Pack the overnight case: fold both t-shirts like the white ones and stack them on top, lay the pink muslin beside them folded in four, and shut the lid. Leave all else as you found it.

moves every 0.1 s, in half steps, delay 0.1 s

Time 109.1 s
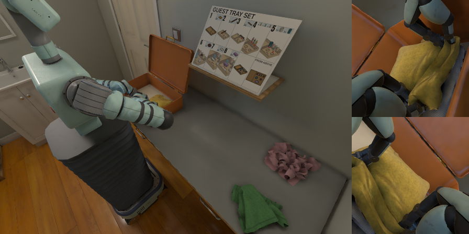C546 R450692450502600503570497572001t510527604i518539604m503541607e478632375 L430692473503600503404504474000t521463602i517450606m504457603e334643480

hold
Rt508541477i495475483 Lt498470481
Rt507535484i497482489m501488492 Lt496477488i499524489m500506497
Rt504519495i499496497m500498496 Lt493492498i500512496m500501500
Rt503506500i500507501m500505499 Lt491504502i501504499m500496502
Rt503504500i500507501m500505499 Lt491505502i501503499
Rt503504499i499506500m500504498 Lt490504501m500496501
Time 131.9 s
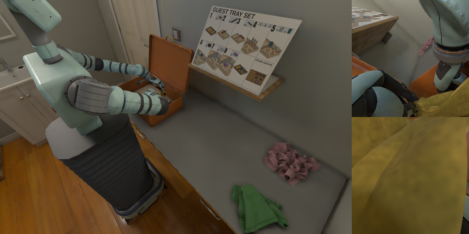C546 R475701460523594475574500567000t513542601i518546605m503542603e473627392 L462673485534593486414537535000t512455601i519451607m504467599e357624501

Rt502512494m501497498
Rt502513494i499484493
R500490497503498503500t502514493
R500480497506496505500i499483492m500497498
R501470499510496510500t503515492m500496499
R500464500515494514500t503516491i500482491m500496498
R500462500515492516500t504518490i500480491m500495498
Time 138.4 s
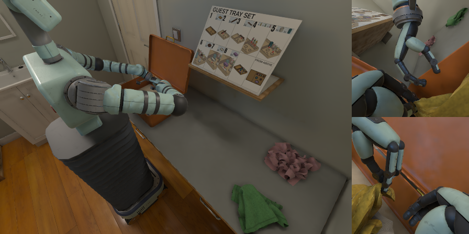C546 R474674468479596516551497586025t512521604i517558605m503558605e494611374 L462673485534593486414537535000t512455601i519451607m504467599e357624501

R521460451495504482500t500497500i500502500m500502500
R519464450495504482500
R521470448495504482500e514476467
R521478445497508483500e513480463
R518482443498510487500
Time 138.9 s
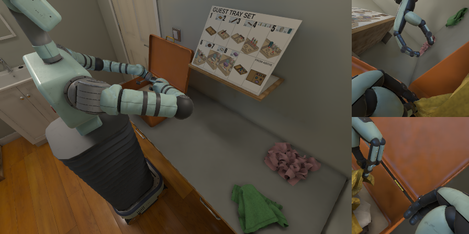C546 R482665452498599513554490583030t512518604i517560605m503560605e500603362 L462673485534593486414537535000t512455601i519451607m504467599e357624501

R516486439498510487500
R513490439500510489500
R508494450500508492500
R504494466498506493500
R502496483 L499498499
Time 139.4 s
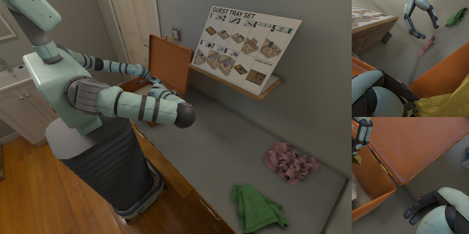C546 R485663439508599512560486579030t512518604i517560605m503560605e501602351 L462673485534593486414537536000t512455601i519451607m504467599e357624501

hold
hold
hold
L503500497500496503500
L507506493500490506500
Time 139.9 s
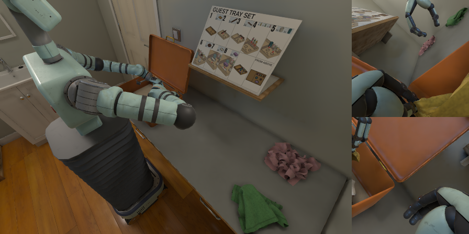C546 R486663438509599511560486579030t512518604i517560605m503560605e501602350 L462673485534593486414537535000t512455601i519451607m504467599e357624501

L512510490503484508500
L517514488505480510500
L518514487502480510500
L516514485502478510500
L515516487503478511500
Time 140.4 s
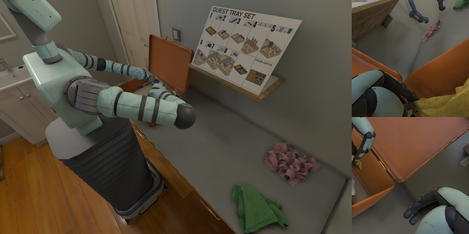C546 R486663438509599511560486579030t512518604i517560605m503560605e501602350 L467678482527596493406528519000t512455600i519451607m504467599e363625498

L515516487502478510500
L515516487502478510500
R499498499 L514516488502478510500
L515516487502478510500
L515516487500478511500
